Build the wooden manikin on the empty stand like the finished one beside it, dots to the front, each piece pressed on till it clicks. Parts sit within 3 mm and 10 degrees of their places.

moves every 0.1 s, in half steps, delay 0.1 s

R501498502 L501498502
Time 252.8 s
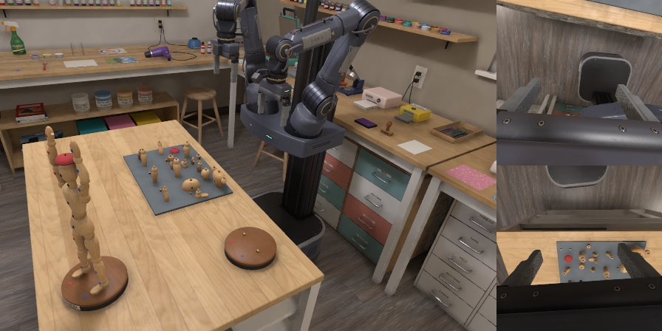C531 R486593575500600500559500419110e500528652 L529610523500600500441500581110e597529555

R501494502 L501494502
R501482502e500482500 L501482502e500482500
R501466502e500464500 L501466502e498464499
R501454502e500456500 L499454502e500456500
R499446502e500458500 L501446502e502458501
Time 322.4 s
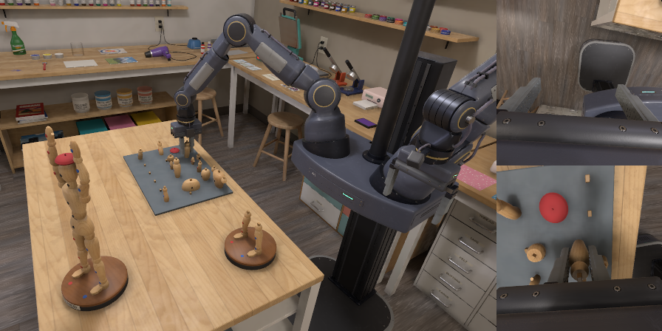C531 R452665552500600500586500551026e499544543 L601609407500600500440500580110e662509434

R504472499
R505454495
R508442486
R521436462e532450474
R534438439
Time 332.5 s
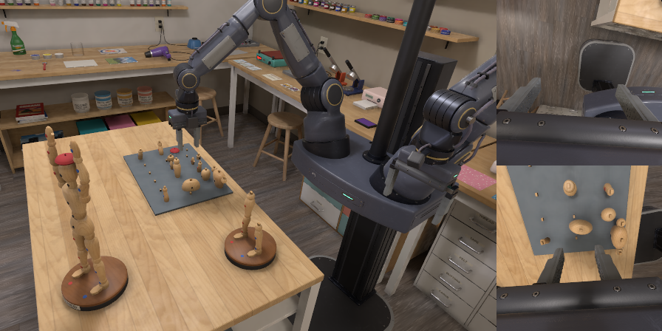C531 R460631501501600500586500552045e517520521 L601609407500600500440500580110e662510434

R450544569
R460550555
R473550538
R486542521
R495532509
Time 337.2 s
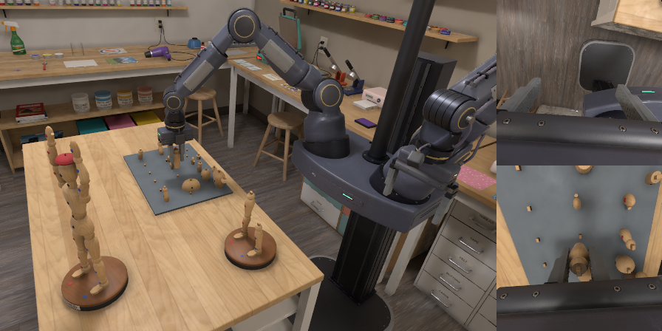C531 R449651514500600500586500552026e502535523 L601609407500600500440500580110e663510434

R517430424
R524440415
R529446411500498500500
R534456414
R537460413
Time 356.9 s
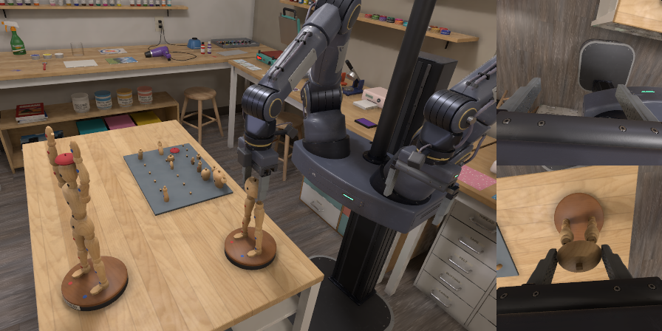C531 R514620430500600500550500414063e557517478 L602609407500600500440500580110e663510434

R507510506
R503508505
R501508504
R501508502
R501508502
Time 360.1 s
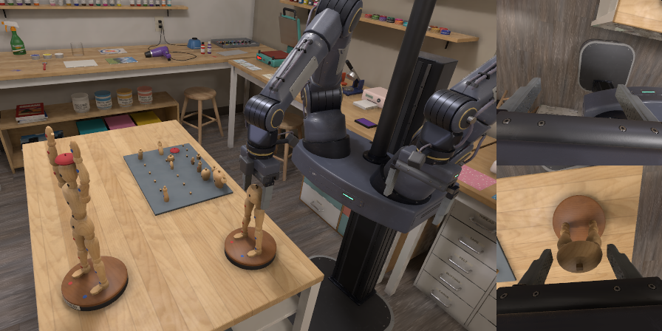C531 R515626430500600500550500414079e557519476 L602609407500600500440500580110e663509434

hold
R501488502500500500469
R501472504
R500454506
R495440511
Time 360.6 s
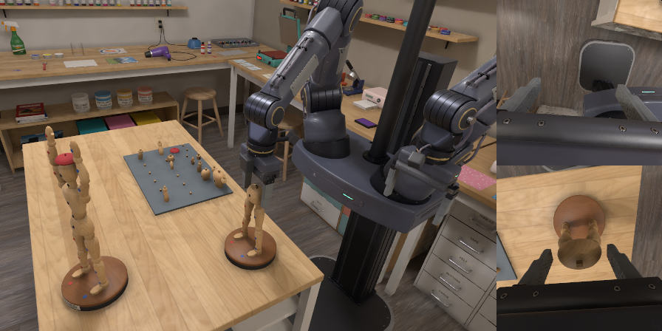C531 R515624430500600500550500414079e558518477 L602609407500600500440500580110e662509434

R479434531500502500500
R464438556500504500500
R450456575500504500500
R443474586500504500500
R439486591500504500500e475486545
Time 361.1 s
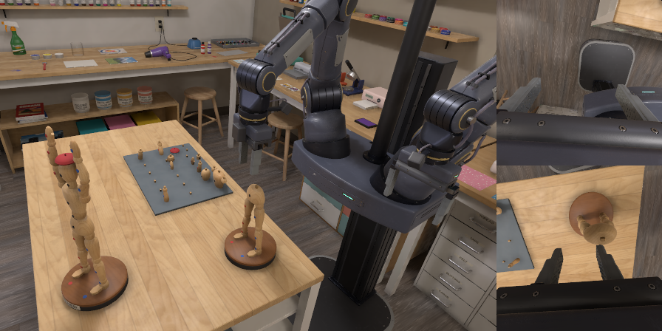C531 R508608441500600500548500413048e556511490 L602609407500600500440500580110e662509434

R441494592500504500500e475490539
R442498590500504500500e471494536
R440502589500504500500
R439506591502504501500
R442510590502506501500
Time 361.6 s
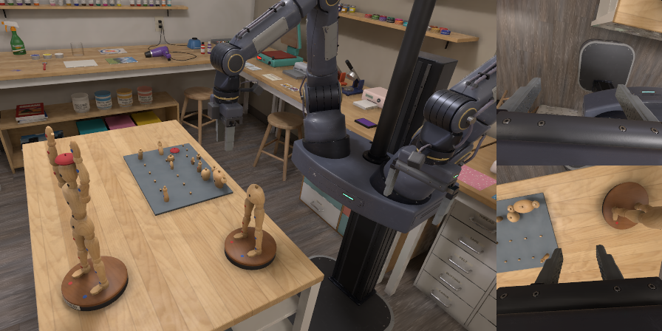C531 R491607465500600499545499411048e548508501 L602609407500600500440500580110e662509434

R440514589500506500500
R443514586500504500500
R442516588500504500500
R442518588499504502500e460516510
R440522587501506502500
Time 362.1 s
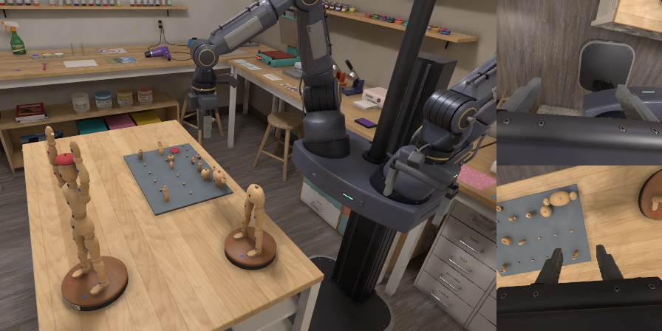C531 R474611489501600500541499409048e538510508 L601609407500600500440500580110e662509434

R443524584502504501500
R445526584500504500500
R442530588500506500500
R443532584
R446536582499504502500
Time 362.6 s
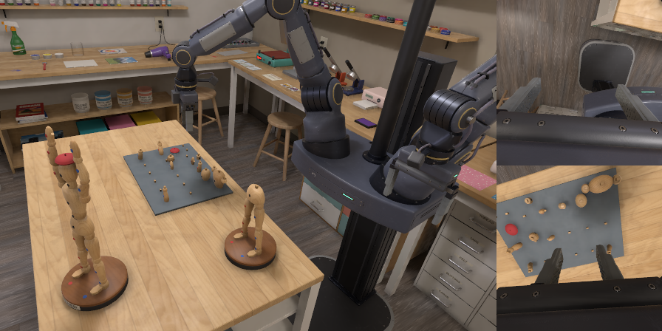C531 R458618513501600500537500407048e523517511 L601609407500600500440500580110e663510434

R446542581499504502500
R449548579501504502500
R452556574502504501500
R457564565500504500500
R468568549499504502500e450560515
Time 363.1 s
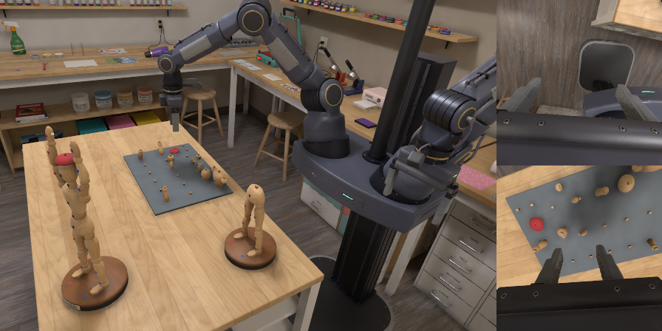C531 R443631534501600500533500406048e507530517 L601609407500600500440500580110e663510434

R478564533e462550508
R489550518
R498534508500502500500
R501518502
hold
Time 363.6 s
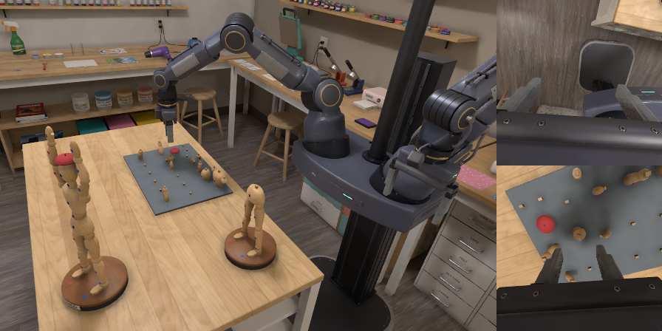C531 R437647543501600500531500405048e497543520 L601609407500600500440500580110e663510434

hold
hold
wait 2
R505498497
hold
hold
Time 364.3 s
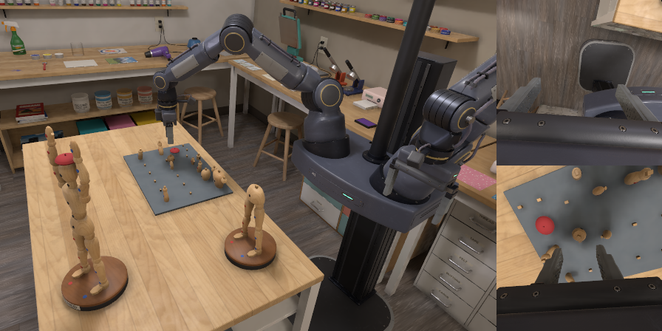C531 R437647543501600500531500405048e497543520 L601609407500600500440500580110e663510434

hold
R502506501
R502514501
R502528501499498502500
R502540501
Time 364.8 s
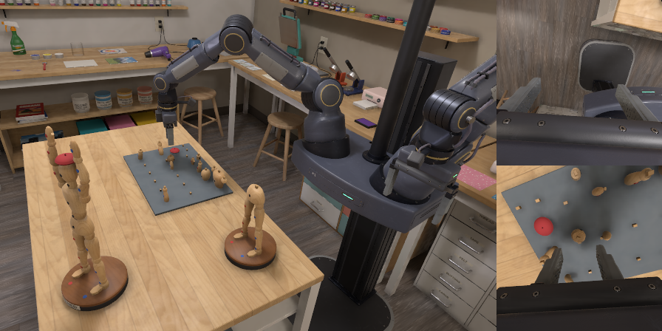C531 R437649542501600500531500405048e496544520 L601609407500600500440500580110e663510434

R501556502500498500500
R501564502502498501500
R502558501
R502546499
R502532501
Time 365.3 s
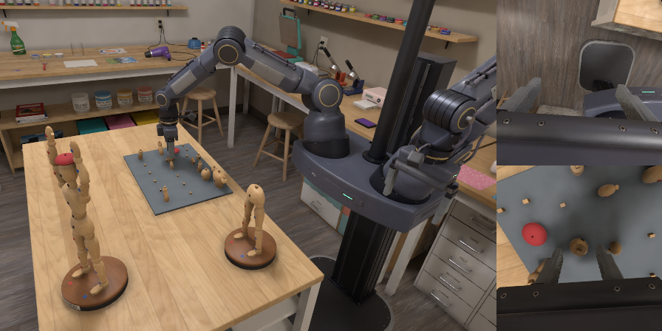C531 R437664543500600501533501405048e492553521 L601609407500600500440500580110e663510434

R502520501
R502510501
hold
hold
hold
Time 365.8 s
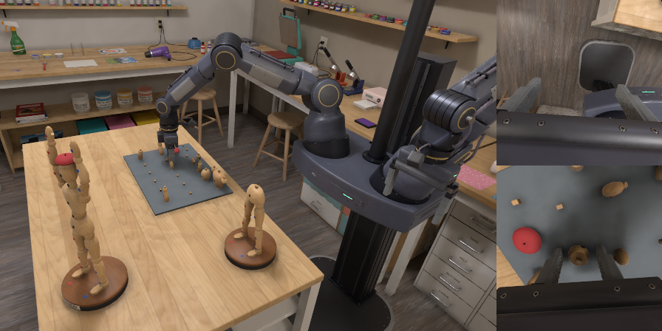C531 R437669543500600501533501405048e490557521 L601609407500600500440500580110e663510434

R502498499500500500460
R502498499500500500460
R502498501499500502460
hold
R502498501500500500460
R502498501500500500469
hold
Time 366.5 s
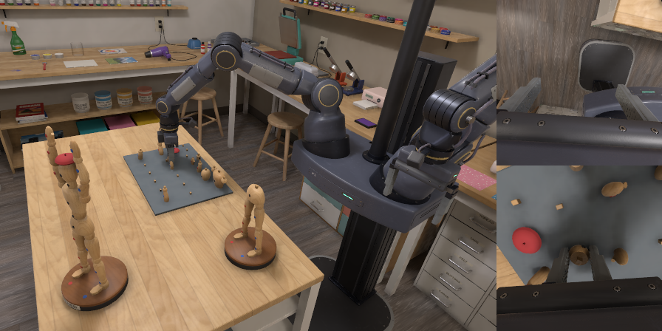C531 R437669543499600500532501405029e490556521 L601609407500600500440500580110e663510434

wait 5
R502486499
R502472499
R505452497500506500500e512472487
R509434490500516500500
R520426472500526500500
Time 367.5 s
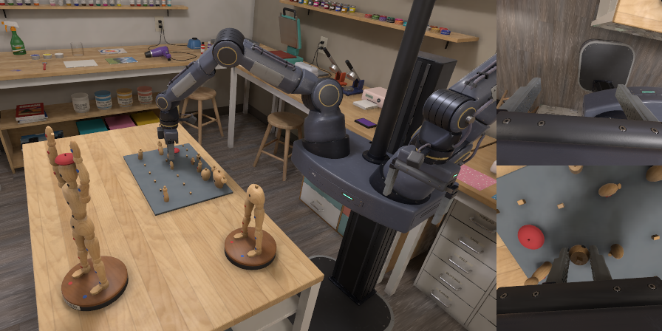C531 R438664542499600500531501405029e492552520 L601609407500600500440500580110e663510434

R533424457501534498500
R540432447501538498500
R543442443500538500500
R546448440500538500500
R546454440500538500500
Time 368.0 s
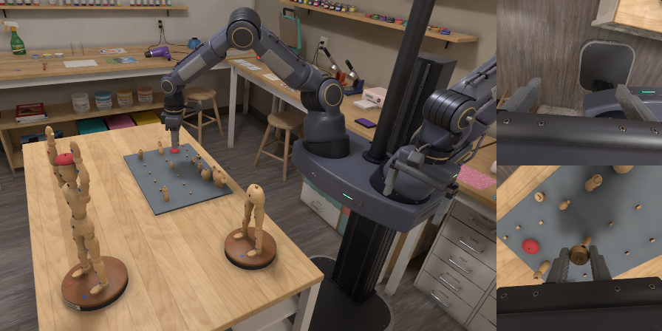C531 R446645531499600501500501400029e503536511 L601609407500600500440500580110e663510434

R546460440500538500500
R546462440498538499500e548470453
R543464441498540499500e548474453
R543468441501538498500e549476458
R545470442501538498500
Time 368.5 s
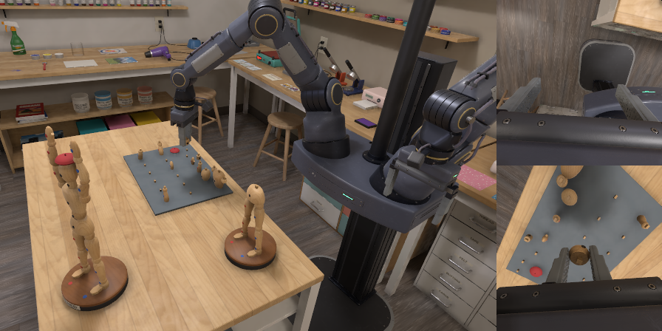C531 R458634514499600500464500407029e517526499 L601609407500600500440500580110e663510434

R545470442500538500500
R543472443500540500500
R543474443500540500500
R543474443500538500500
R545474444500538500500
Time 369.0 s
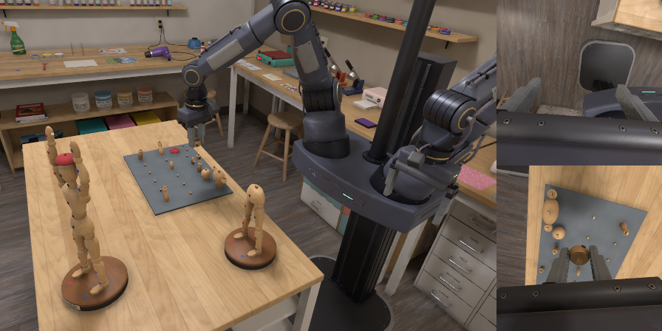C531 R469627498500600501433500426029e531521489 L601609407500600500440500580110e663510434

R543476443500538500500e555498459
R543476441501538498500e557502458
R543476443501538498500e556504464
R545478442498538499500e559504467
R545478442498538499500
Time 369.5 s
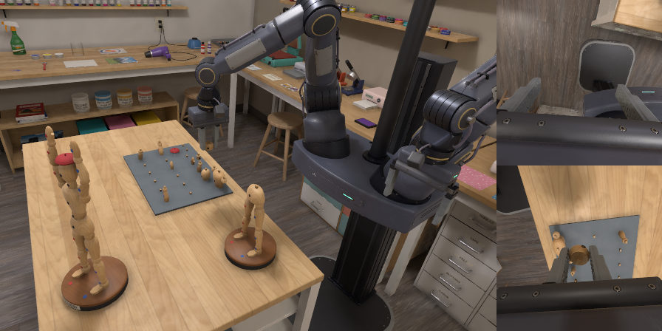C531 R481620482500600502411501455029e547520478 L601609407500600500440500580110e662510434

R543478441500538500500
R543478441500538500500
R546480440500538500500
R548480439500540500500
R549480437500538500500
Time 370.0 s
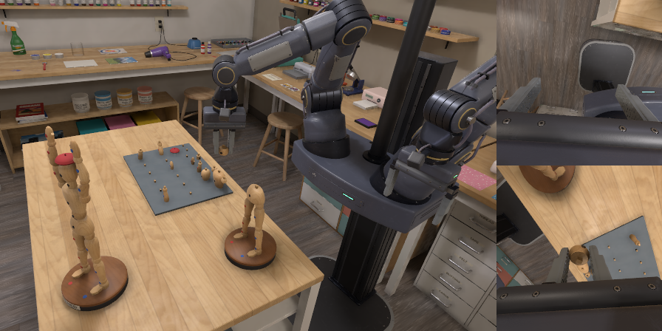C531 R493614465501600501401501490029e564522470 L601609407500600500440500580110e662509434

R547480434498538499500
R550482433498538499500e556526478
R552484432500538500500
R555486430500538500500
R552492432498534499500
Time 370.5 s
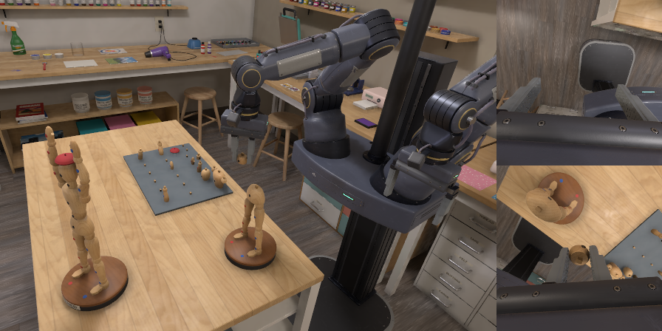C531 R507609446501600501403500526029e579529464 L602609407500600500440500580110e662510434

R543500443498528499500
R529508462501520498500
R516514481500512500500
R506510493498508499500
hold
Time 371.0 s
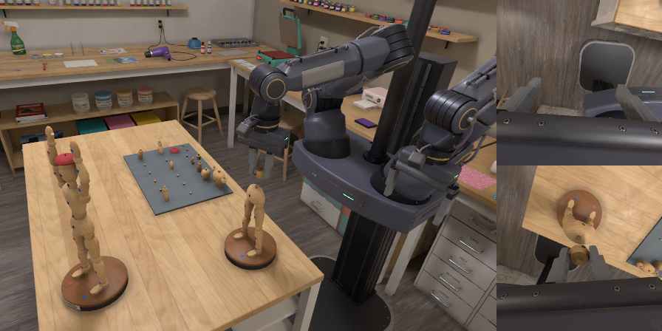C531 R517610433501600501412500548029e587535461 L602609407500600500440500580110e662510434

hold
hold
hold
R499500504
R498500506
hold
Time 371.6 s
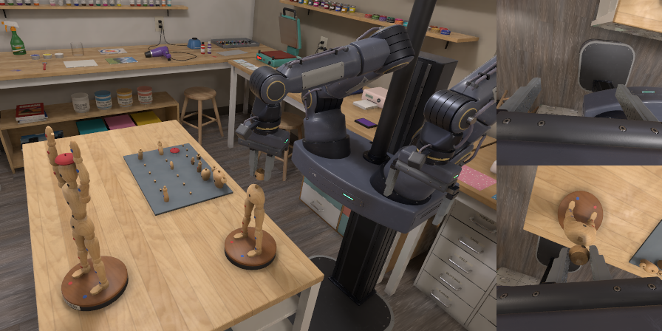C531 R517611432501600500413501549029e587535461 L602609407500600500440500580110e662510434

hold
hold
R496502499
R493506494500498500500
R494510492e497514489
R495510495499500502500
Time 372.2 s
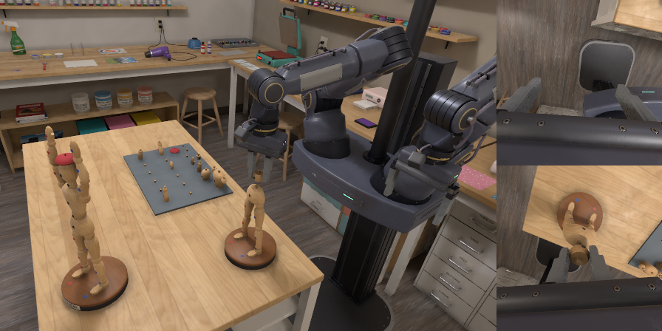C531 R516612431501600500412501548029e586535460 L602609407500600500440500580110e662510434

R496508499
R498508501
R499508502
R499506504
R499506504
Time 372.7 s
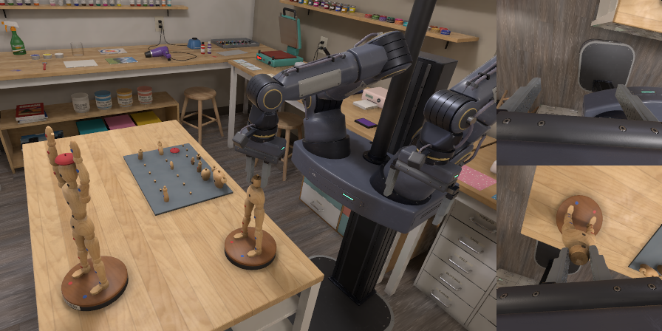C531 R515615430500600500412500548029e586538458 L602609407500600500440500580110e663510434

R501508502
R501510502
R501516502
hold
hold
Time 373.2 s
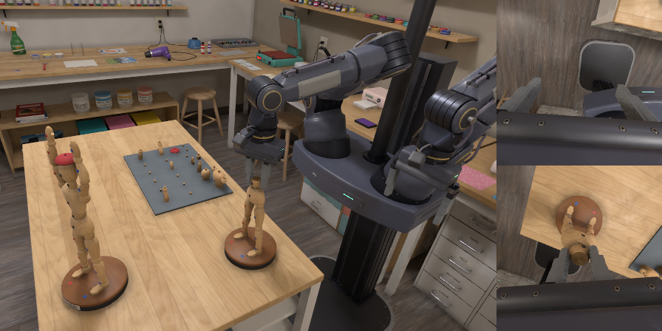C531 R515616430500600500413500548029e585538458 L602609407500600500440500580110e662510434

hold
hold
R503504503
R503496503
R504484507
R507472512
